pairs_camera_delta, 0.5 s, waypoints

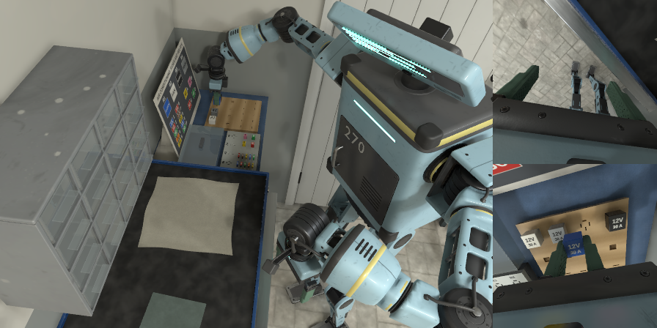R -125 -278 1674, -4 68 73, 11 -73 68, 27. L 109 265 920, -5 68 73, -41 -68 61, 110. Base. Camera 1098, 5 -68 -73

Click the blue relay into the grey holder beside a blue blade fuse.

R: position x=+34 y=+131 z=-135 rotation rx=-0.2 ry=+0.1 rz=-0.1 grip=-27 | L: position x=+0 y=+0 z=+0 | base forward=+0 left=+0 turn_left=+0.0
